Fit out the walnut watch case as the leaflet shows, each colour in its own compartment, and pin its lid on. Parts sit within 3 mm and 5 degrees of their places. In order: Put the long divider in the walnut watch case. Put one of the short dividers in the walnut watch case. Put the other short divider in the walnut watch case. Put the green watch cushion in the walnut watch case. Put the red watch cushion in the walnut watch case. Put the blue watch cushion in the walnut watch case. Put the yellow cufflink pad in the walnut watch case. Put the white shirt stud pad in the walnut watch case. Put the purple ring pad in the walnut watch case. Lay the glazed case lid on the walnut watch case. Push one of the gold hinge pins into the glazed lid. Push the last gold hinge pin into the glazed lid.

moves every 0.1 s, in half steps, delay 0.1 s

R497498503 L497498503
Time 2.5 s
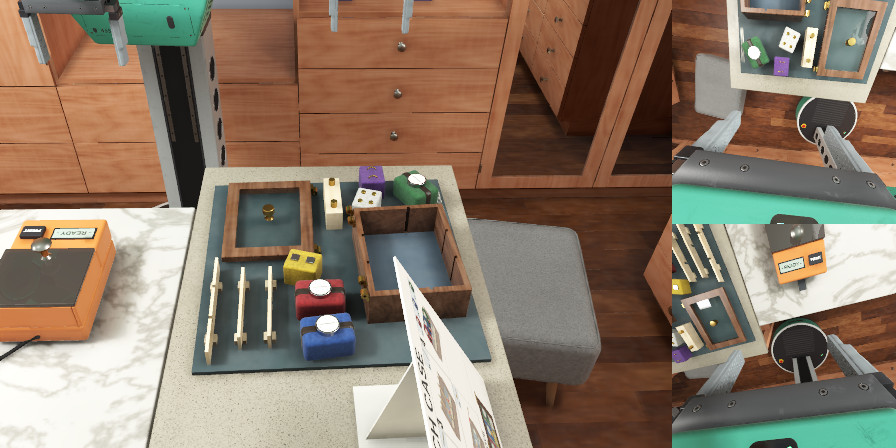C540 R408612480500600501400500502110e323570515 L518614518500600500400500502110e552575604

L508498503494502500500e511532501
L525496502484504500500e522570510
L537496500477506501500e521576521
L538496498474508501500e510546536
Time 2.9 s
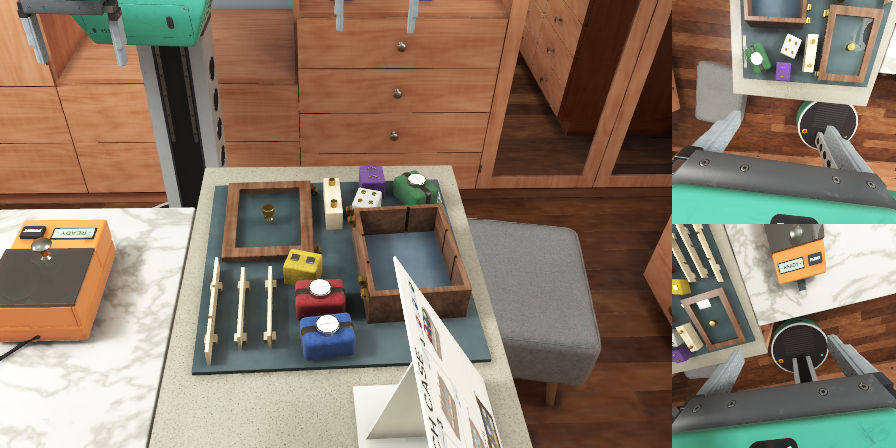C540 R408612480499600501400499502110e323570515 L522614518500600493400500504110e554583605

L540496497472510501500e496500562
L548496497469510501500e483468587
L555494499466510503500e477466592
L561492500463510503500
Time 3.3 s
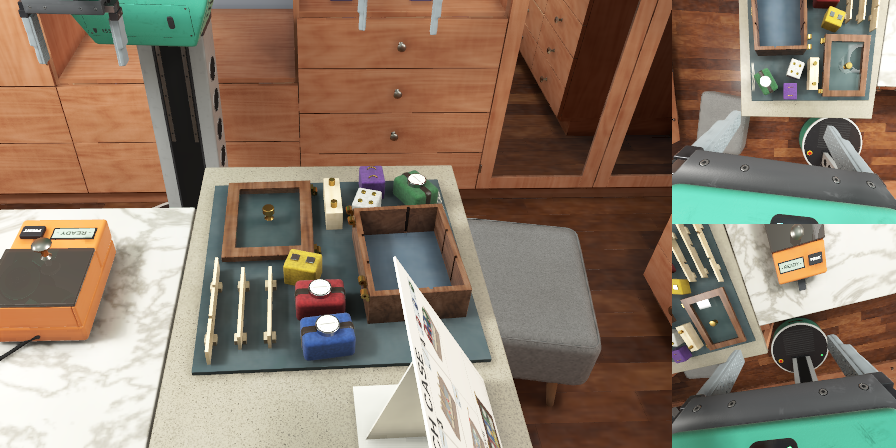C540 R408612480499600501400499502110e323570515 L532614517497596472401500510110e554585618

L565492499461512505500
L548494500471508504500
L521496500486504502500
hold
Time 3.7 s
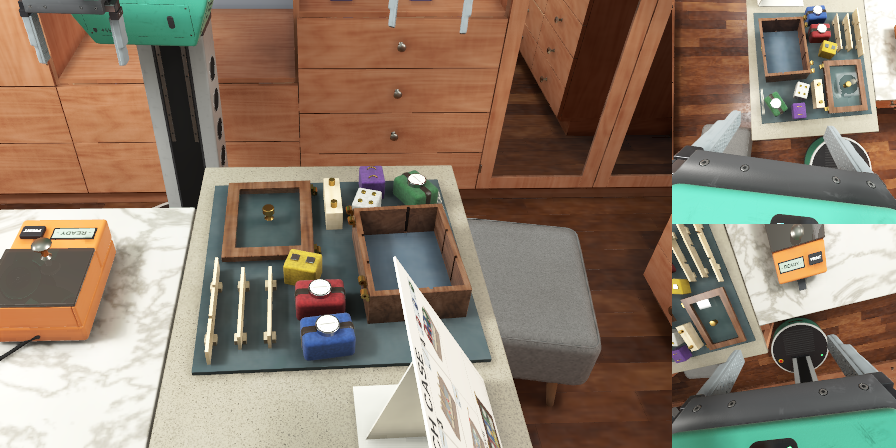C540 R408612480499600501400499502110e323570515 L544613517491587451401500517110e550585634

hold
hold
hold
hold
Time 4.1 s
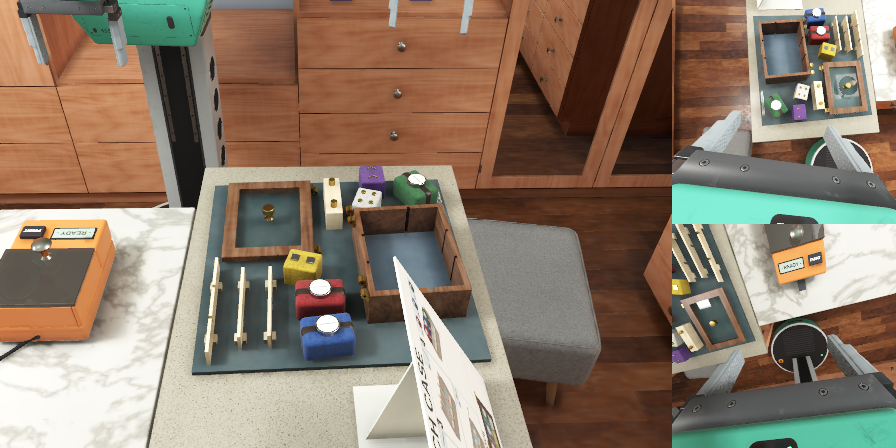C540 R408612480499600501400499502110e323570515 L543613517492587451402500517110e550585635

L495494507
hold
hold
hold
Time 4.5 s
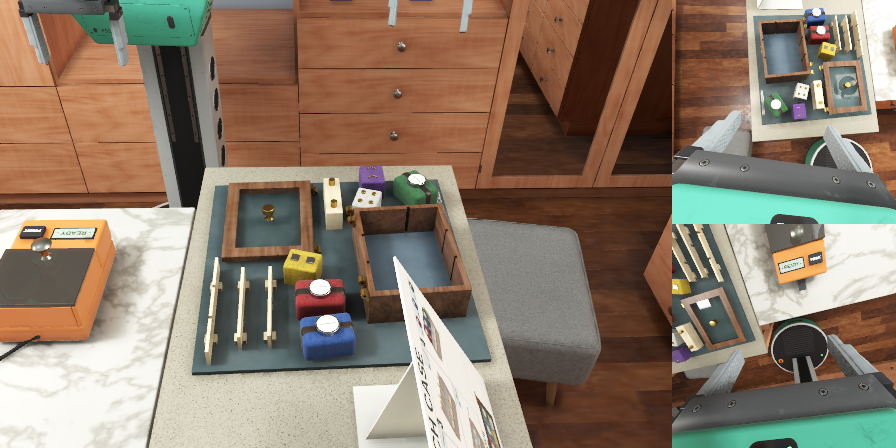C540 R408612480499600501400499502110e323570515 L543613517492587451401500517110e550585635

hold
hold
B500502493
B500507481
B500512466
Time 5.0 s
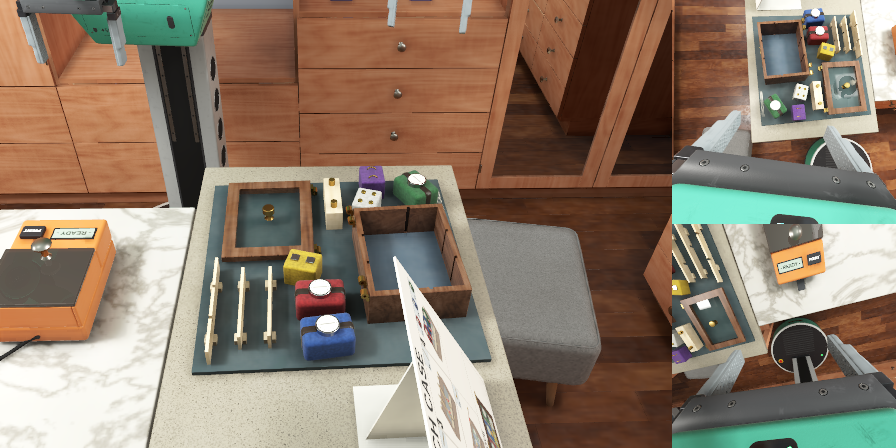C540 R406612480499600501400499503110e322570516 L542613516491587451402500519110e550585634

B500516454
B501520442
B501524433
B501526426
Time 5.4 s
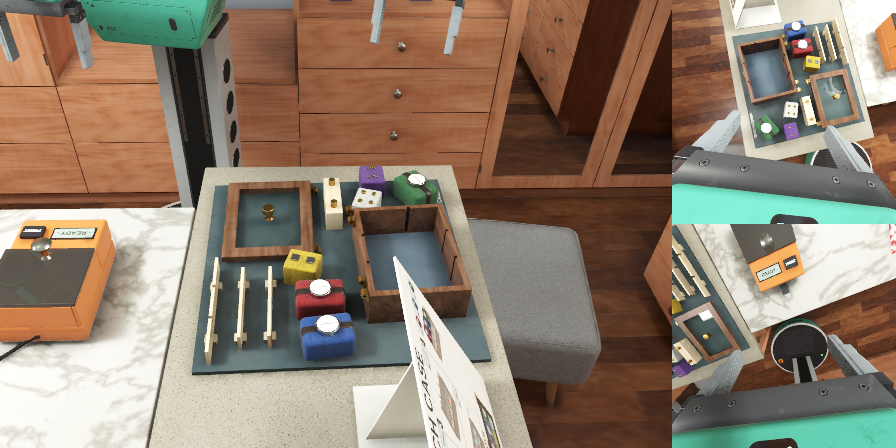C540 R393612479499600501402499518110e316570525 L533613495484587453405500532110e557585614

B501526424
B502526425
B502525429
B501523435
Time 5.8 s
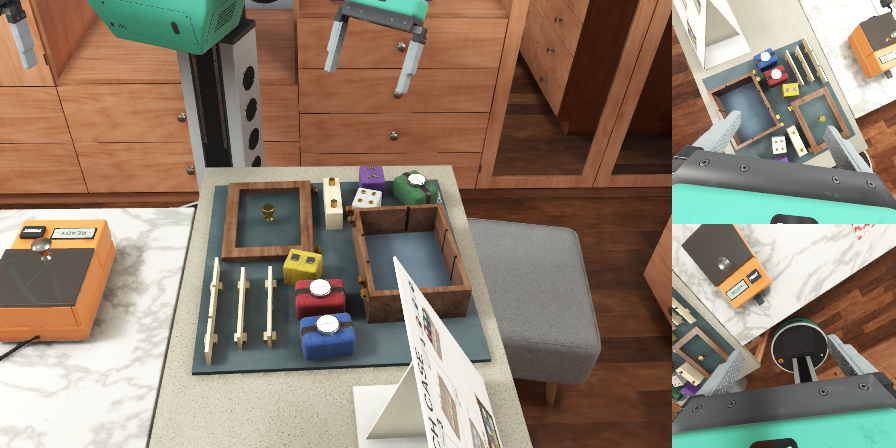C540 R373612482500600501408499539110e308570544 L512613467474587457415500552110e562585578

B500519445
B500515456
B500510471
B500505486
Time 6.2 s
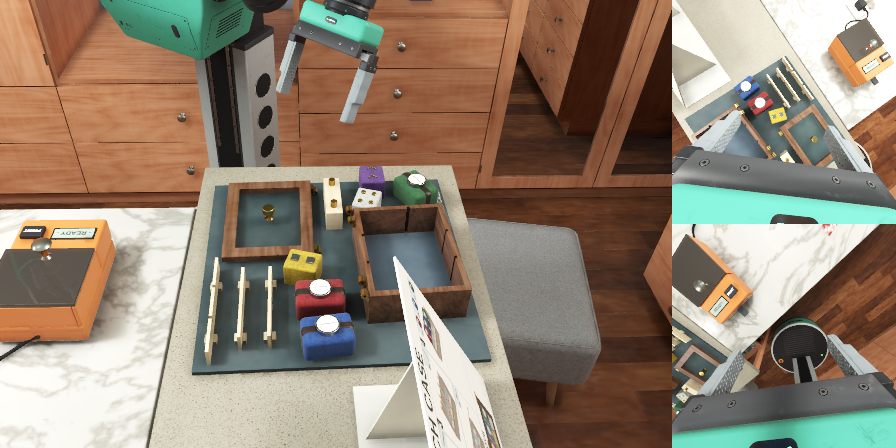C540 R360612486500600501414499552110e304570559 L495613451468587462423500564110e560585551

hold
hold
hold
hold
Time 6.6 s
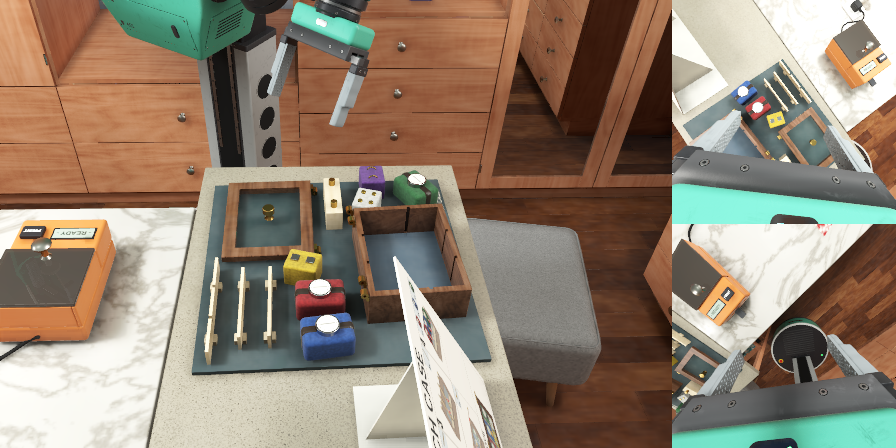C540 R358612487500600501415499553110e304570561 L494613450467587462424500565110e560585547

L482486489506486495487
L465476478512474489466
L458482476513474491500e475514408
L469492482510480494500e478530421
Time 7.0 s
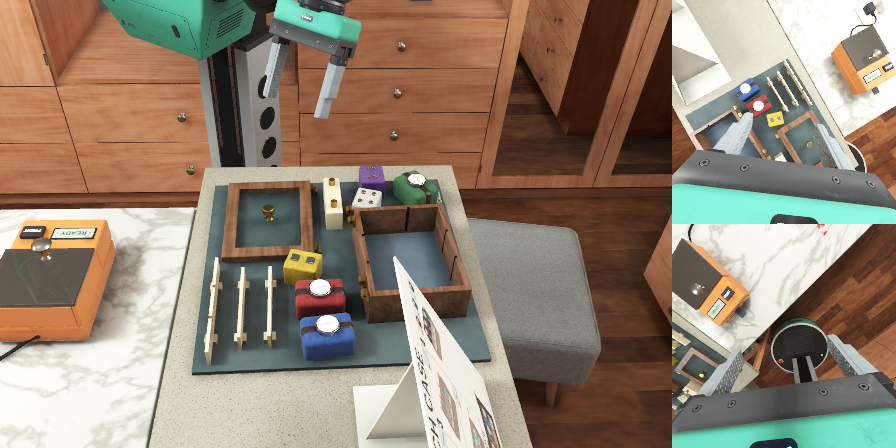C540 R359612487500600501415499553110e304570561 L489610446476590464417500556076e558584539

L478496487509484495500e480528435
L481496490509484495500e477530435
L478498490509484495500e477530438
L478500490509484495480e475512447
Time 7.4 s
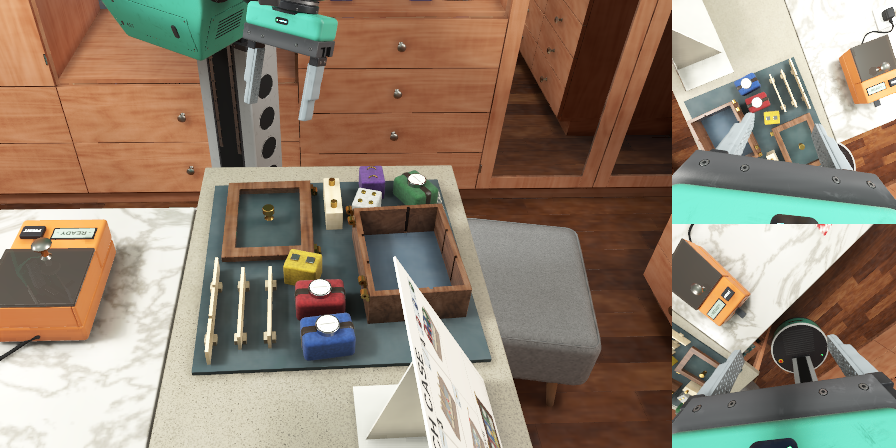C540 R359612487500600501415499553110e304570561 L484609443484593468411500546076e554589525

L478500487509482495500e474470467
L477500486510480496500e469428482
L470502487510480496500e460400490
L468502485512480495500e450396488
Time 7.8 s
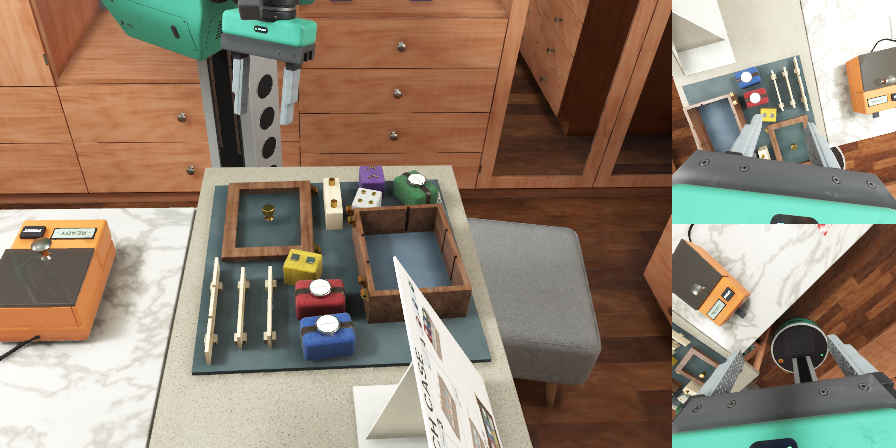C540 R359612487500600501415499553110e304570561 L479610439491596474406500533056e548584518

L468502485513480497483e443404484
L460524479516474497500e430418469
L449552473520466496492
L447580472521466497500
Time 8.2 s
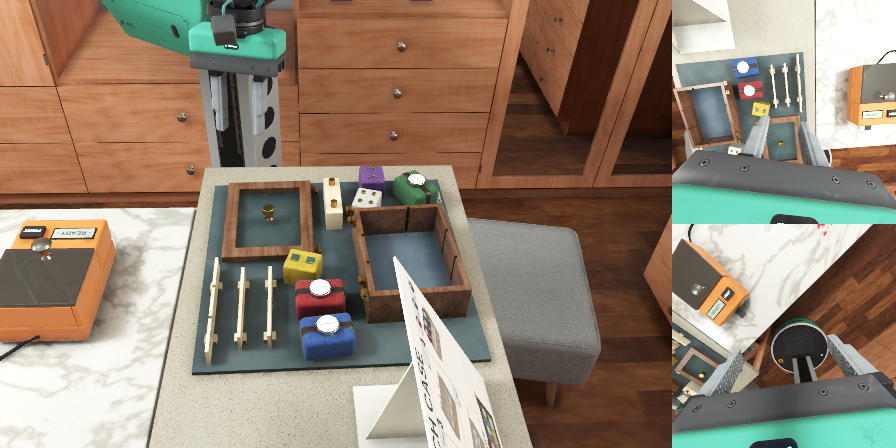C540 R359612487500600501415499553110e304570561 L471614435498599484401501516031e537564514

L456596477518472500495
L473604487511480501500
L482604495507484502500
L487604498504488502500
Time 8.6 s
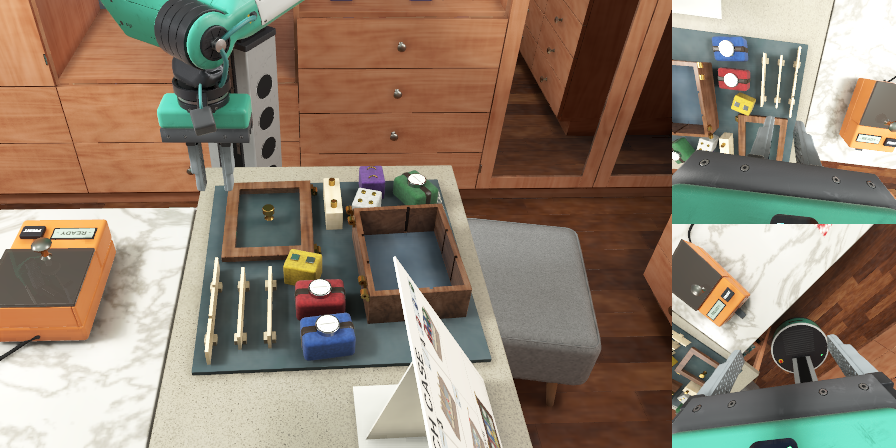C540 R358612486500600501415499553110e304570561 L462634429501600496400501498026e523561502

L489606499504492502496
L490608498503494500500
L493610501503496500500
L497606503
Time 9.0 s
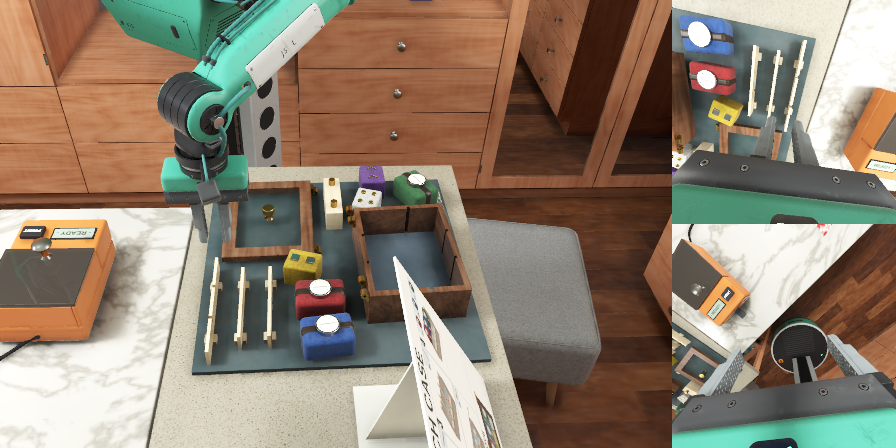C540 R358612487500600501415499553110e304570561 L460658428501600499400501492022e518567494

L500602503498498501500
L500570503498498501500
L500528503
L498500504
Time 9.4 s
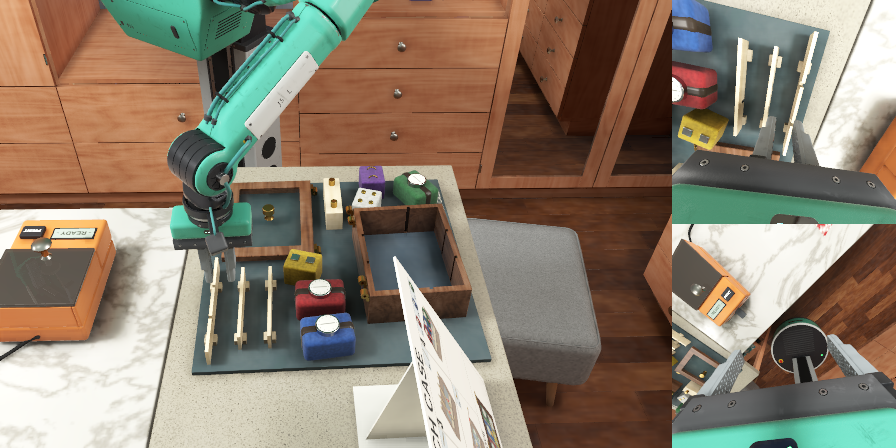C540 R359612487500600501415499553110e304570561 L460676428501600500400501491022e514574488

hold
hold
hold
L500498500
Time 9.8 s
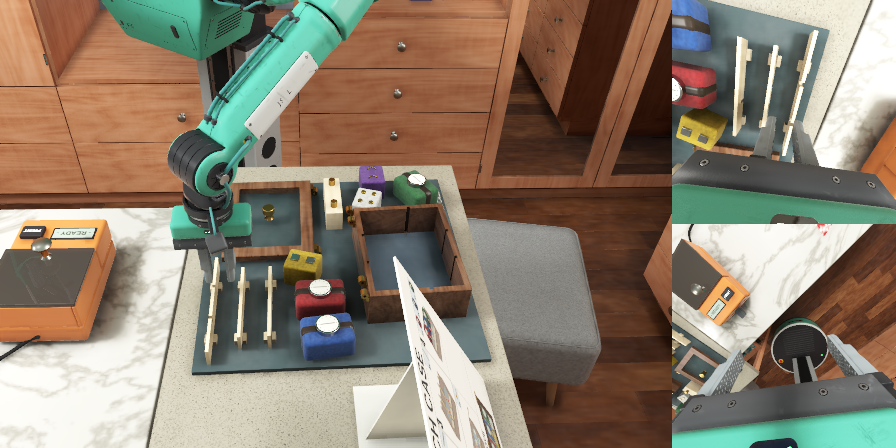C540 R358612487500600501415499553110e304570561 L460676428501600499400501491022e514574488

L499498498
hold
hold
hold
L484504503500502500500
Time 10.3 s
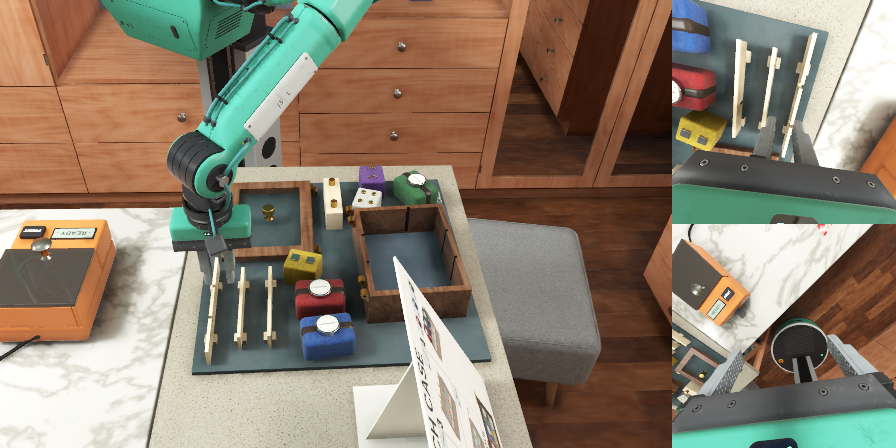C540 R358612487500600501415499553110e304570561 L459676427501600499400501491022e514574488

L473510502500504500500
L477508501500504500500
hold
hold
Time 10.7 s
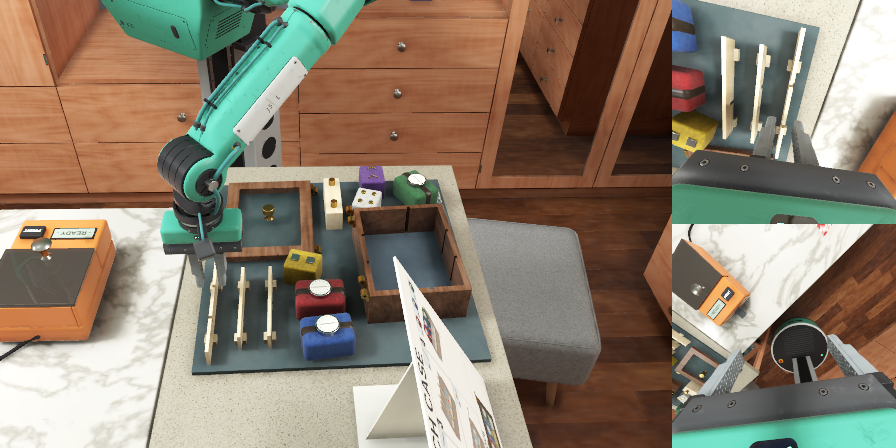C540 R358612487500600501415499553110e304570561 L456678427501600500400501493022e510574486

hold
hold
L498522504
L498546504
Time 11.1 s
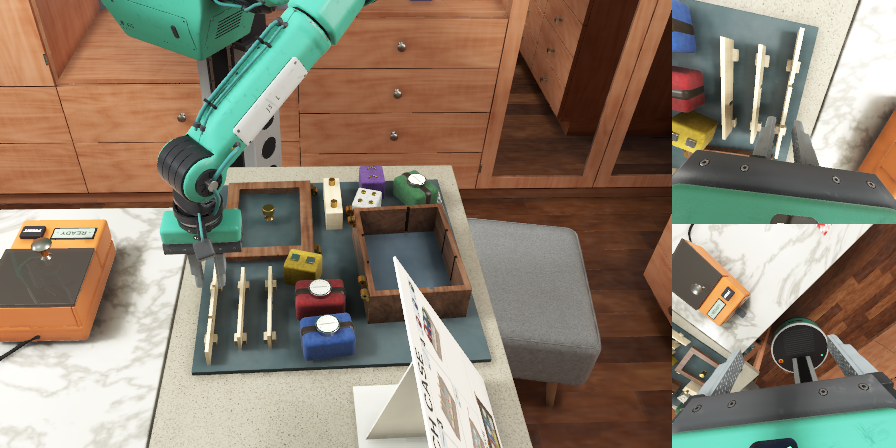C540 R359612487500600501415499553110e304570561 L456678427500600500400500493022e511574486

L500556503
L500548503498500501500
L501530504
L501512504
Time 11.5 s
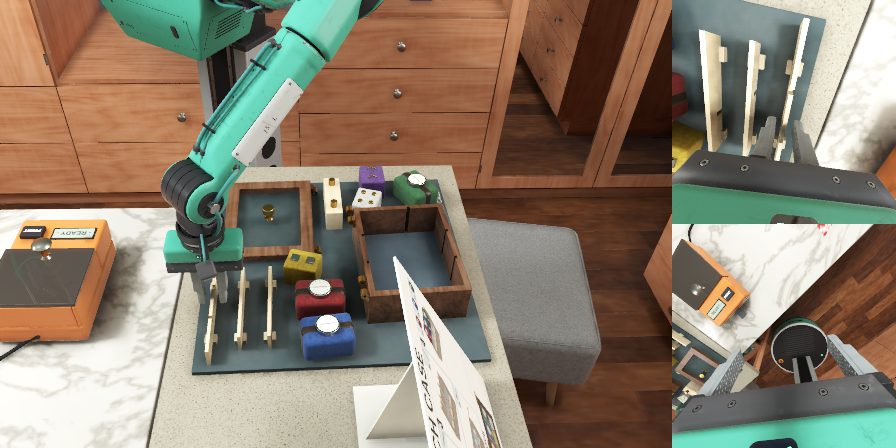C540 R358612486500600501415499553110e304570561 L455688427500600500400500493022e508578482

hold
hold
L500496503500500500478
hold
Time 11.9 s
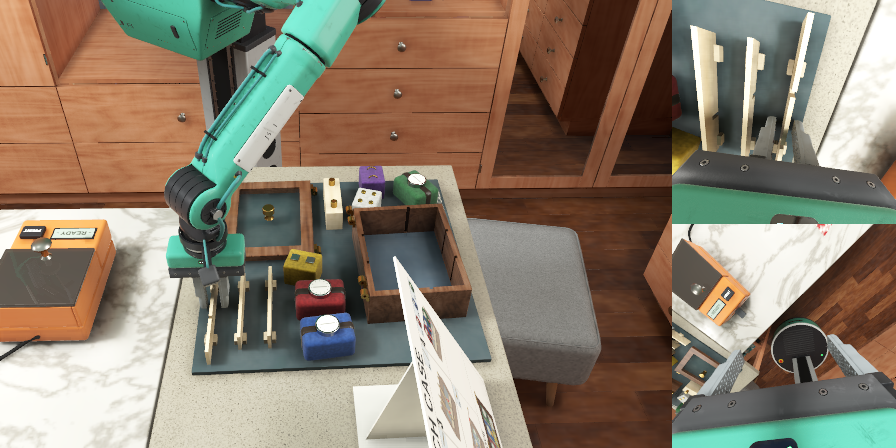C540 R359612487500600501415499553110e304570561 L456690427500600499400500493022e508579482

hold
L500498503
L500494503
L498480504e493488501
L498466504e497482505
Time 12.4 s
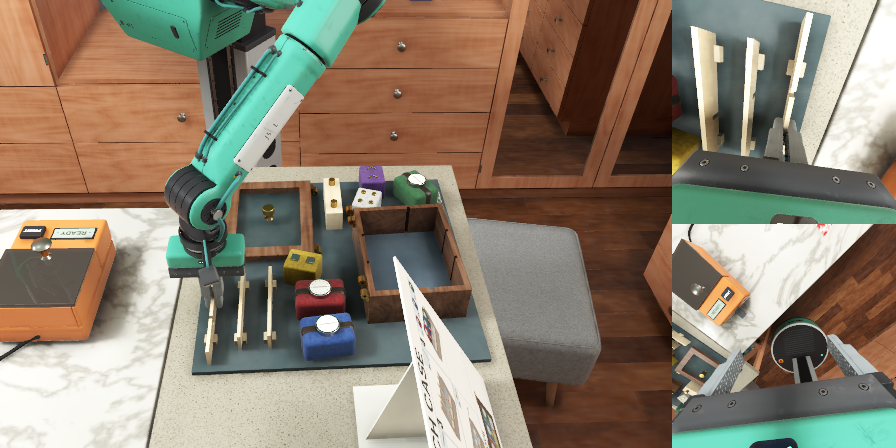C540 R359612487500600501415499553110e304570561 L456690427500600499400500493004e508579482

L498470501e498488504
L500484503e499500498
hold
hold
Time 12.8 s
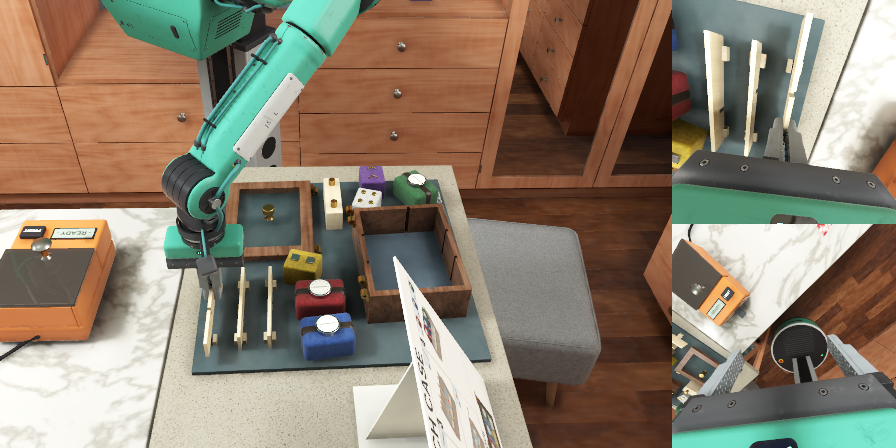C540 R359612487500600501415499553110e304570561 L456685427500600499400500493004e508576483

L507464505
L518428508
L544414517
L571426526502500499500
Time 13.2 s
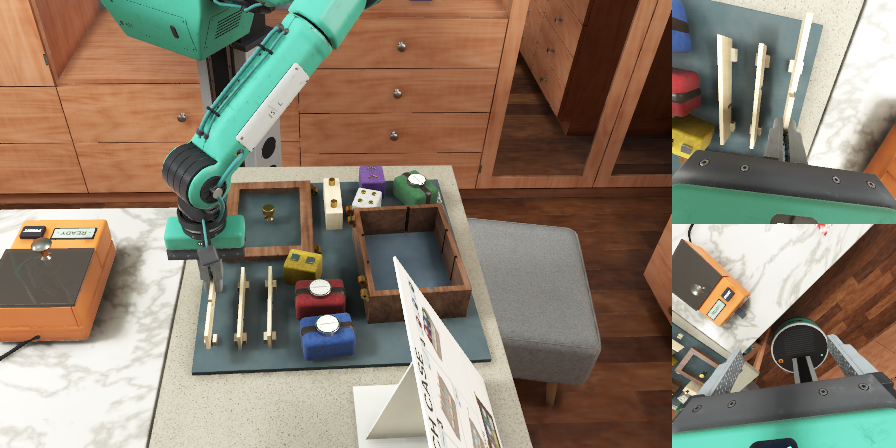C540 R358612486500600501415499553110e304569561 L457678428500600499400499493004e512574486

L590442530503498500500
L600460532e578516559
L603474532503498497500e577526560
L601482533503500497500e561516558
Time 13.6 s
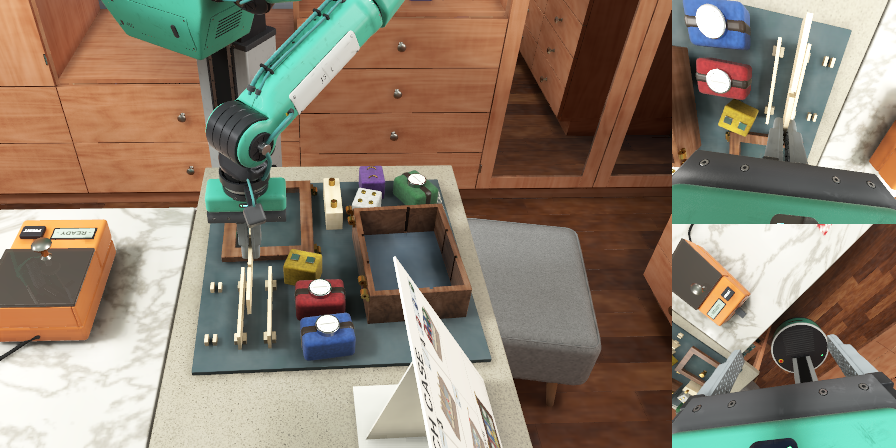C540 R359612487500600501415499553110e304570561 L475666433499600500400499492004e530575500

L603490535504500499500e547500557
L605494535e536484556
L608496535503498497500e526472554
L610498537e517466549
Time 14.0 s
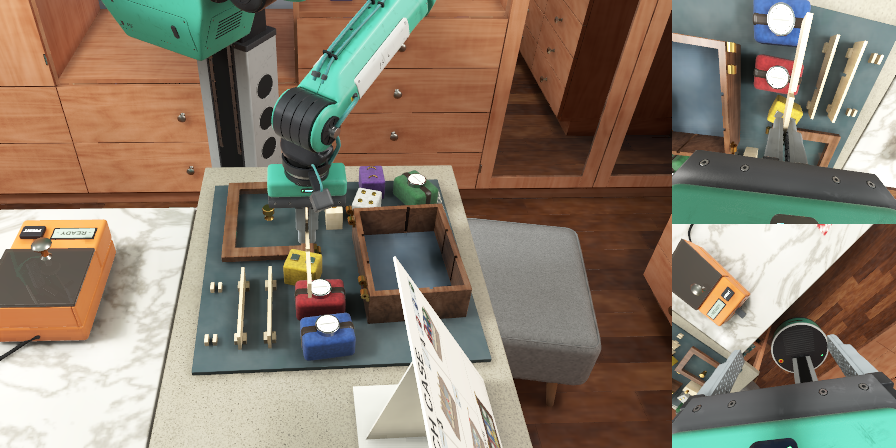C540 R358612487500600501415499553110e304570561 L496664440499600502400499492004e542576513

L611500536503498497500e513468548
L610500534e512476540
L610502534503498500500e512482538
L605504535
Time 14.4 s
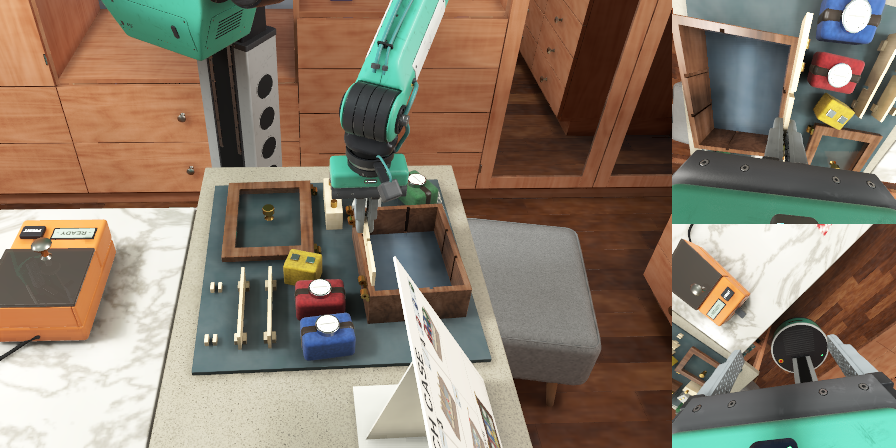C540 R358612487500600501415499553110e304570561 L519665447499600503400500490004e546569524

L582518527502500499500
L554530519
L525526510502500499500
hold
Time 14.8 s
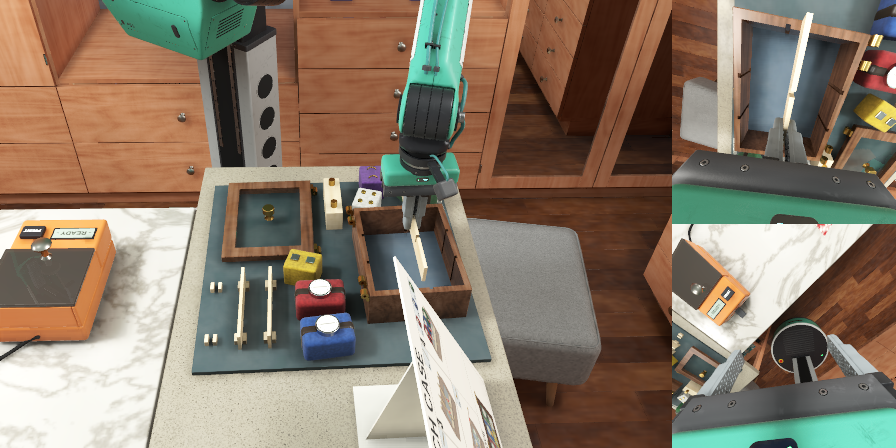C540 R359612487500600501415499553110e304570561 L537669452499600505401499490004e548568530

hold
hold
hold
hold
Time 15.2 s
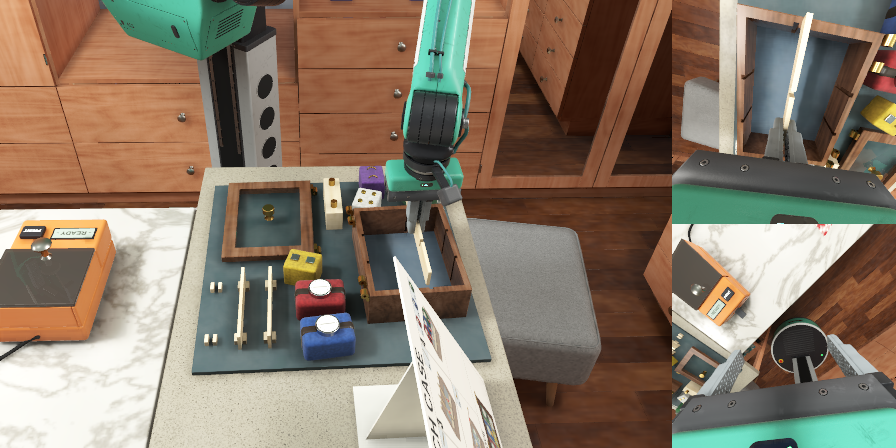C540 R358612487500600501415499553110e304570561 L538670452499600505401500490004e548568529

L505502506499498498500
L509506508
L507510508500498500500
L503514503
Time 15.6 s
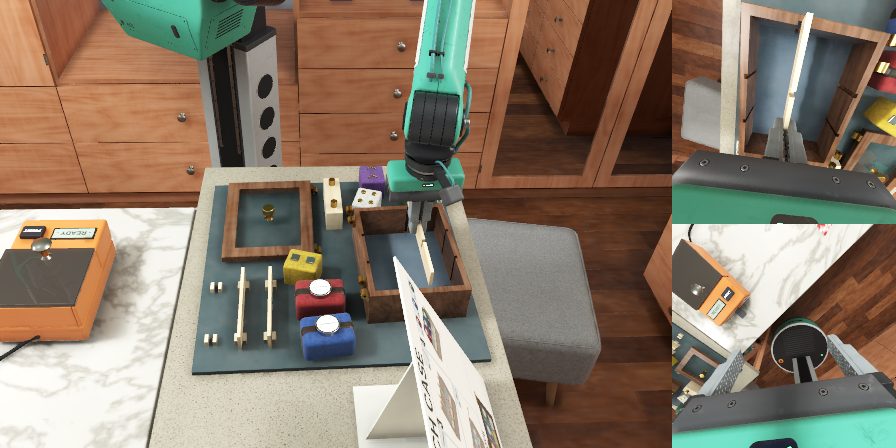C540 R359612487500600501415499553110e304570561 L539671453500600505401500489004e548568530

L500512500
L500506497499500498500
L499502498496500498500
L500504503493500498500
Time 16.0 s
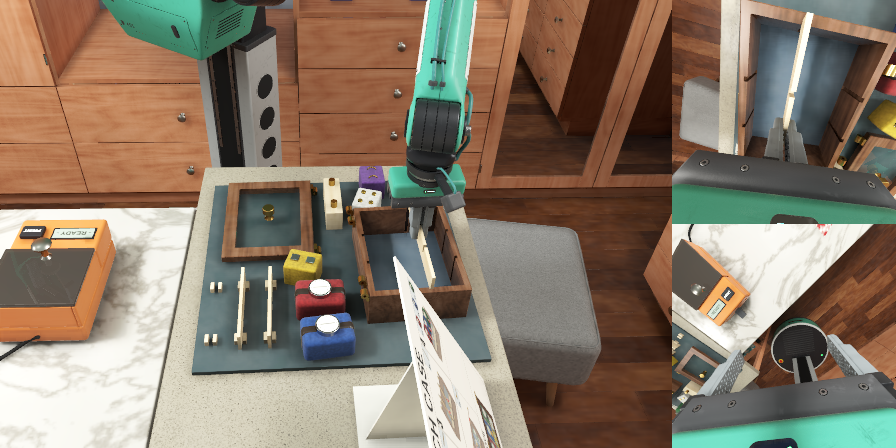C540 R359612487500600501415499553110e304570561 L540674453500600505401500488004e548570528

L500506503492500499500
L500508503492500499500
hold
hold
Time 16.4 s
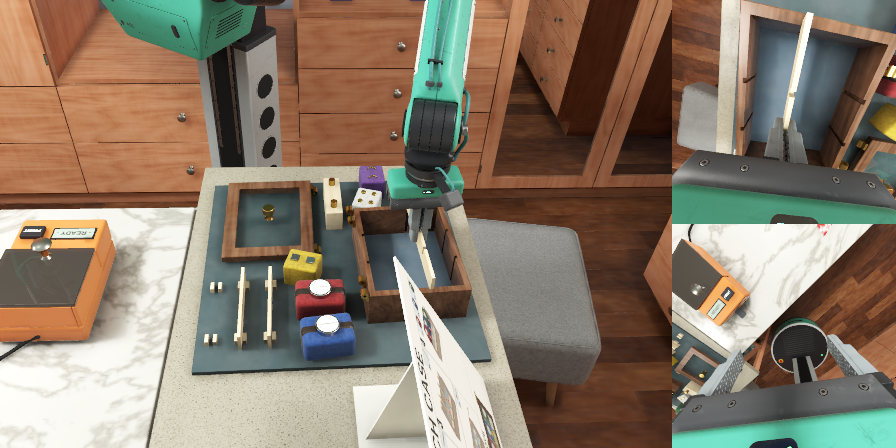C540 R358612487500600501415499553110e304570561 L540675453500600500401500488004e548569529

hold
L498508504
L498520504
L498534504
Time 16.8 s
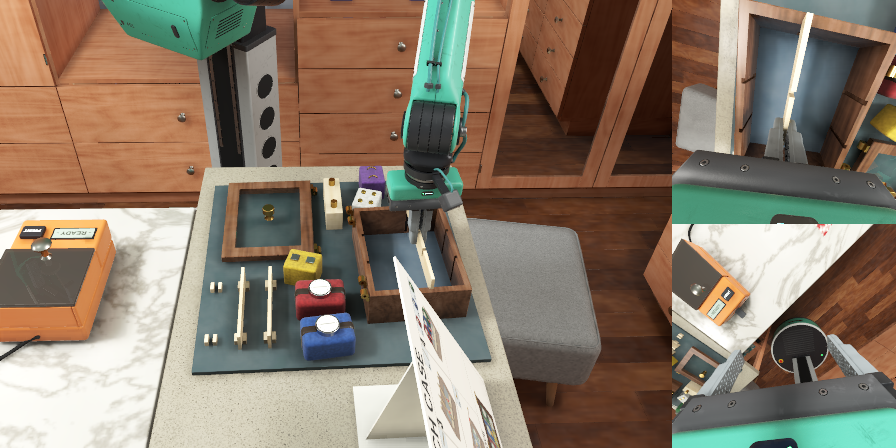C540 R358612487500600501415499553110e304570561 L539677453501600499401500488004e548569529

L500538503
L500536503
L500528503
L500522503
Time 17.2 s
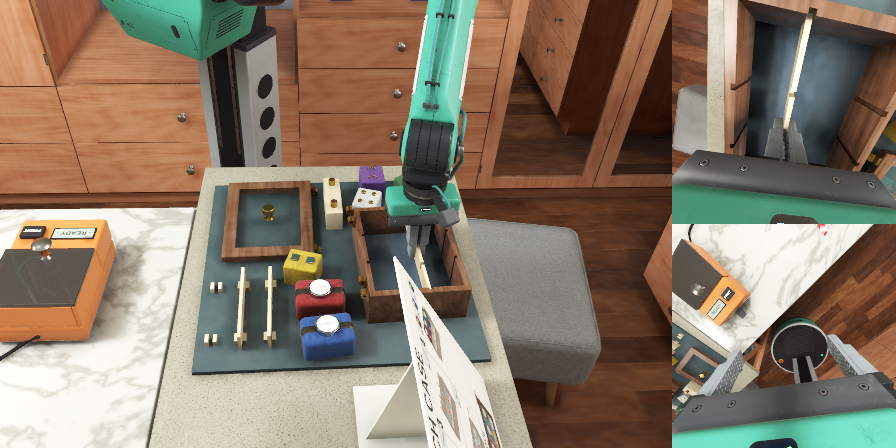C540 R359612487500600501415499553110e304570561 L540685453501600499401500488004e549573527

L500516503
L500508503
hold
hold
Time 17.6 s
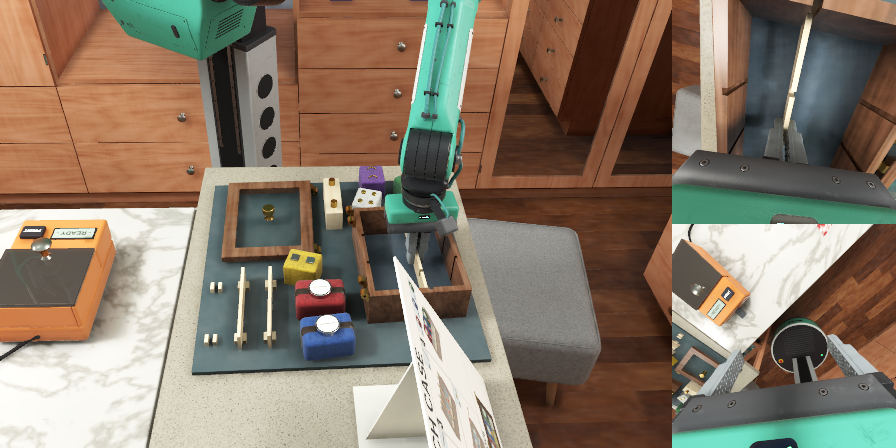C540 R358612487500600501415499553110e304570561 L540688453501600499401500488004e549575525

L498500504500500500512
hold
hold
hold
L500496503
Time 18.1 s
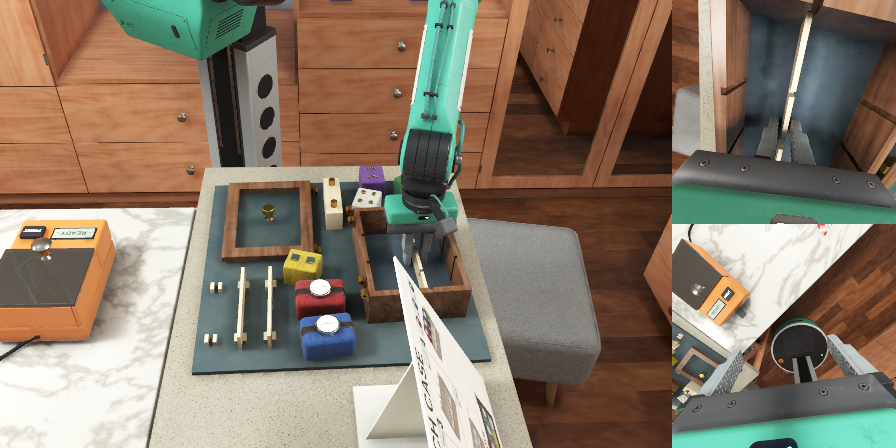C540 R359612487500600501415499553110e304570561 L539688453501600499401500488016e549576525

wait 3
L498476501
L498452501
L500430503
L494424500
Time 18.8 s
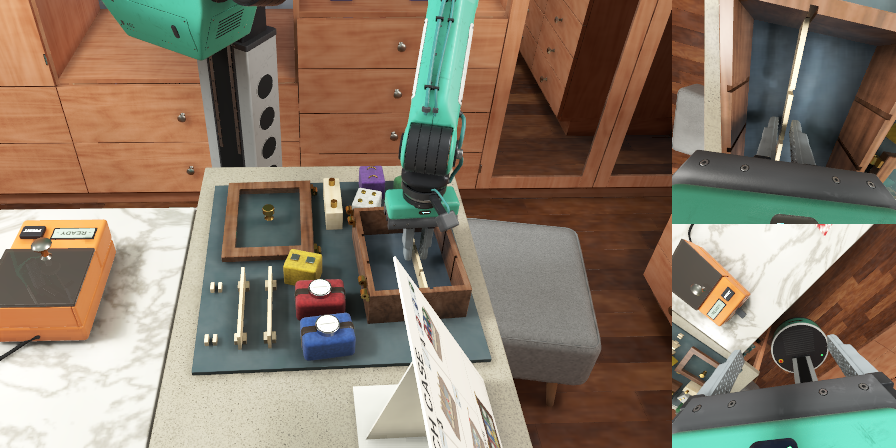C540 R359612487500600501415499553110e304570561 L539684453501600499401500488016e549573527

L460440482e490484495
L423466467500502500503e488506468
L402484455e489528454
L398492454e492544448
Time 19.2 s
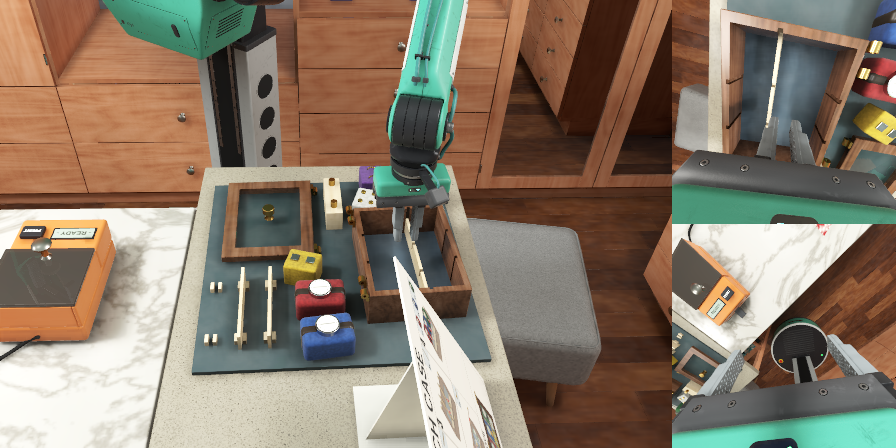C540 R358612487500600501415499553110e304570561 L531672449501600499401501489017e547569527

L397496455e494558444
L398496457498502501500e494566444
L410498462e494574447
L423500467e494578454
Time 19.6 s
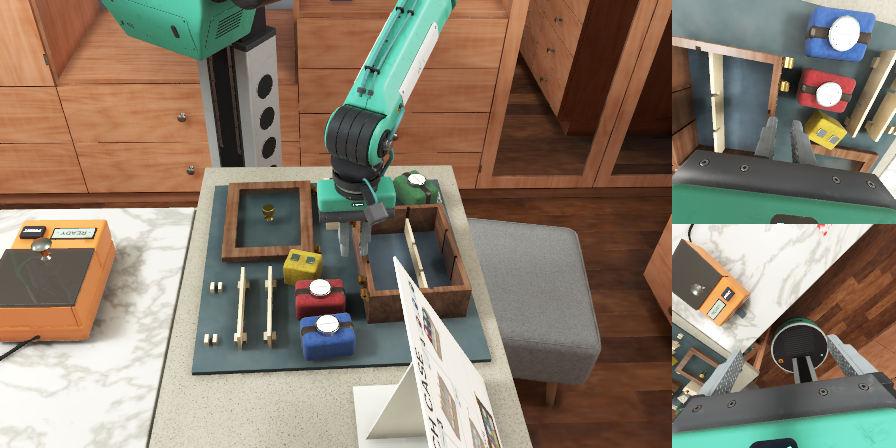C540 R359612487500600501415499553110e304570561 L510671438501600499401501490019e546579516

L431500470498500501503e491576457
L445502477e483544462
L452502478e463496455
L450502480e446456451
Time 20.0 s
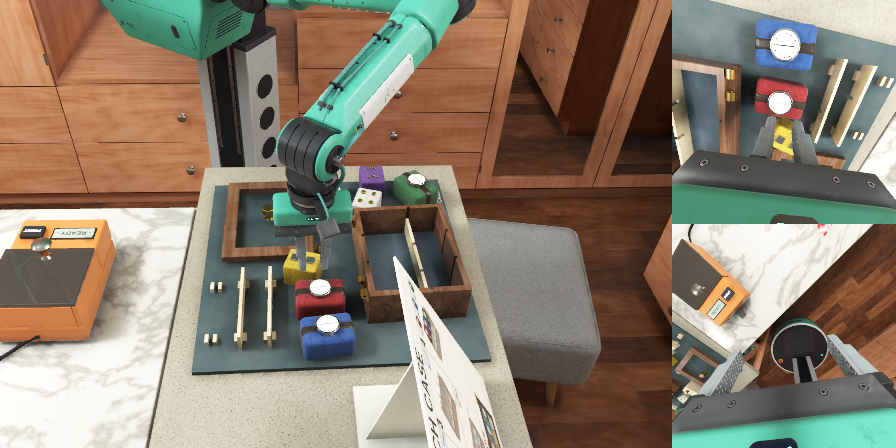C540 R359612487500600501415499553110e304570561 L495672431501600499400501490022e543592507

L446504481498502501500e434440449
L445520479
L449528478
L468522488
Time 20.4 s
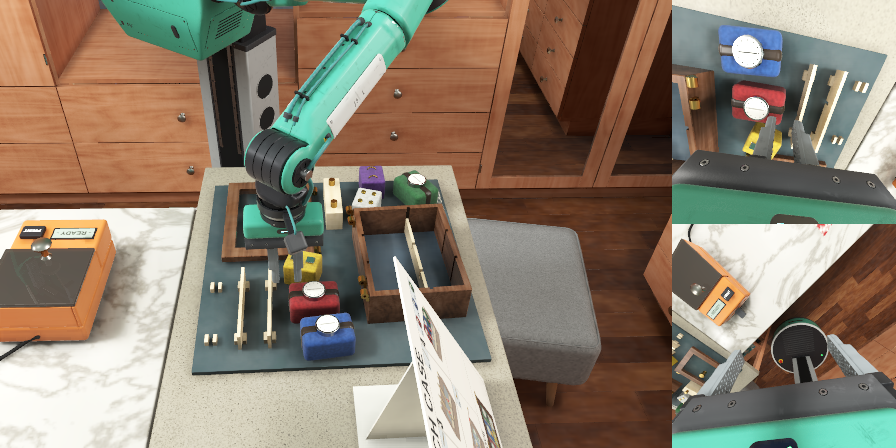C540 R358612487500600501415499553110e304570561 L484675426501600499400501491022e532582498

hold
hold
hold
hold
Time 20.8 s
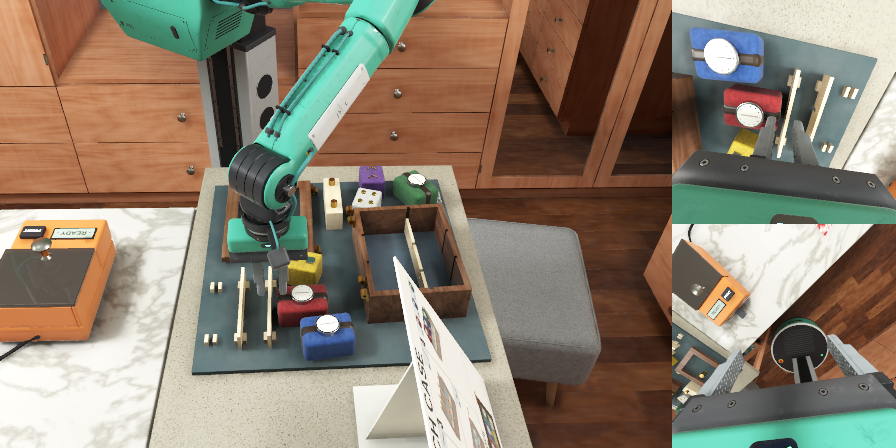C540 R359612487500600501415499553110e304570561 L480678424500600499400500492022e528582494

L494498502
L473498505
L451496508500502500500
L440494510
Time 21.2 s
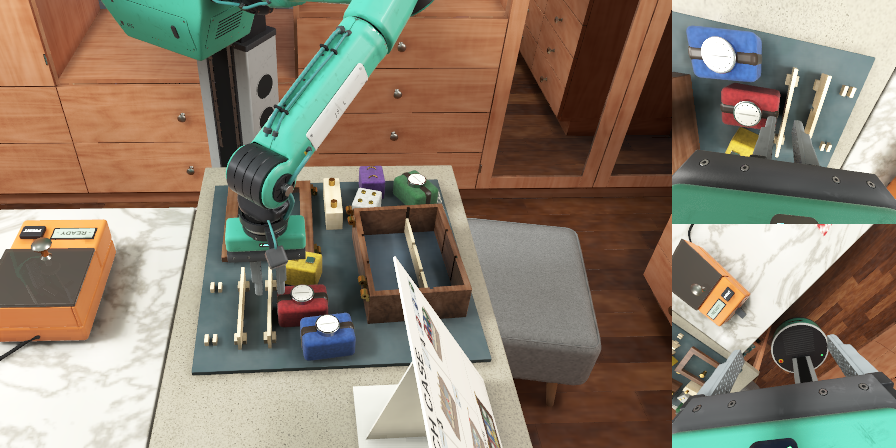C540 R359612487500600501415499553110e304570561 L478678424500600499400500491022e526581493

L444496509500502500500
L464498508
hold
hold
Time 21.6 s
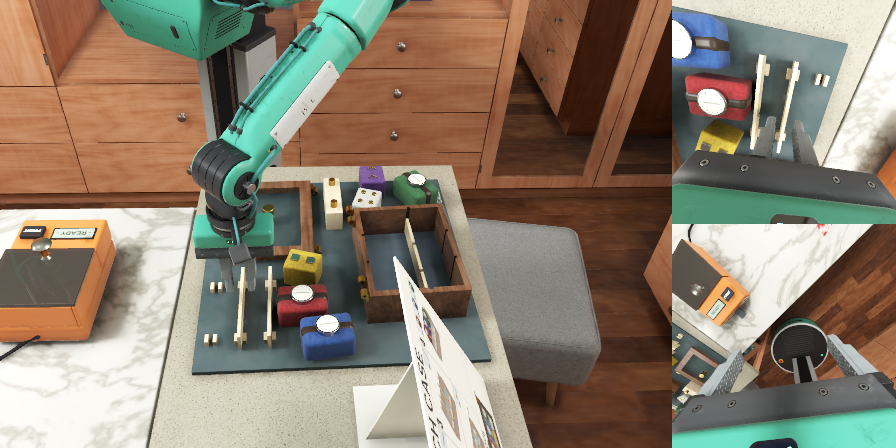C540 R358612487500600501415499553110e304570561 L467678425500600499400500493022e519578489

L501496502500500500500
L500496503
L498500504
L500520503
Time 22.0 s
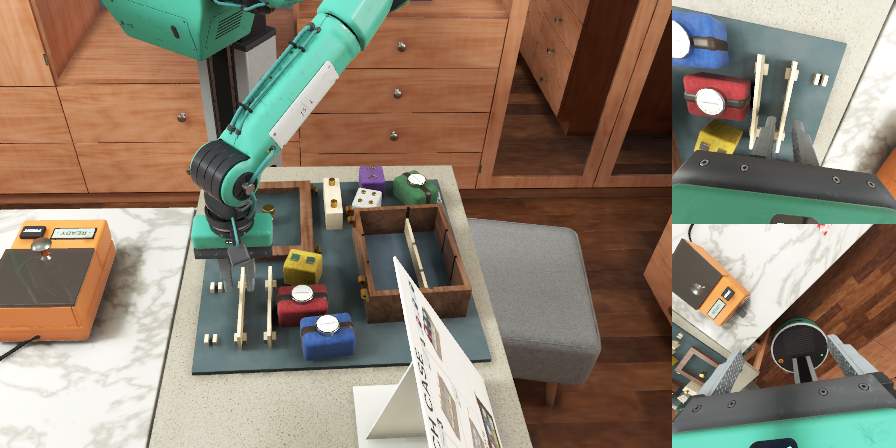C540 R359612487500600501415499553110e304570561 L467678425500600499400500493022e519578489

L500544503
L500554503
L500548503
L500530503
